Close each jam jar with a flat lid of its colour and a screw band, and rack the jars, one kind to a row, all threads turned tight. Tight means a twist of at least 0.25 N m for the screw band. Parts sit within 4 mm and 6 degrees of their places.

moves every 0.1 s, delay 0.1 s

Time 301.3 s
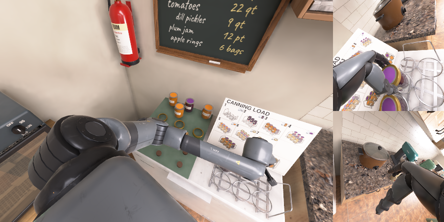C548 R659578225502600500596498527096t517487622i529606623m506607625r482607621e582524145 L602648300500600499405500470064t516493624i527413625m506412624r487458556e491607317

hold
L499497500
hold
L499498500
hold
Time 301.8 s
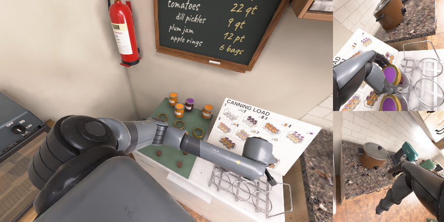C548 R659578225502600500596498527096t517487622i529606623m506607625r482607621e582524145 L601648300500600499405500470064t516493624i527413625m506412624r487458556e491607317

hold
L500504500
L500510500
L500513499
L500514499
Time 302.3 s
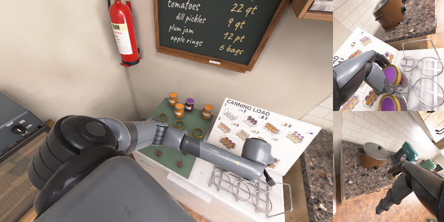C548 R659578225502600500596498527096t517487622i529606623m506607625r482607621e583524145 L602651300500600500405500470064t516493624i527413625m506412624r487458556e491608316

L499515499
L499515500501500500500
L499513500
L499511499
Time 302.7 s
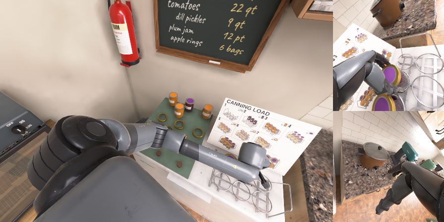C548 R659578225502600500596498527096t517487622i529606623m506607625r482607621e582524145 L602658300499600500405500470064t516493624i527413625m506412624r487458556e490609314

L499508499
L500505500
L500502500
L499502500
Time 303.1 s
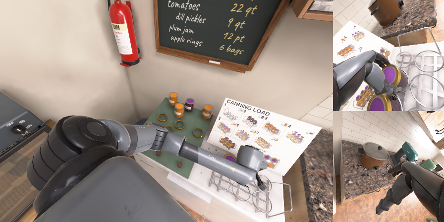C548 R659578225502600500596498527096t517487622i529606623m506607625r482607621e583524145 L602662300500600500405500470064t516493624i527413625m506412624r487458556e490610313

L499502500500500500500
hold
L499503500t503474497i499513499m500514498r500499500
L499502500t501491500i500504500m500505500r500499500
L499501500t500501500i500499500m500499500r500501500
Lt500501500i500499500m500499500r500501500
Lt500501500i500498500m500498500
Lt500502500i500498500m500498500
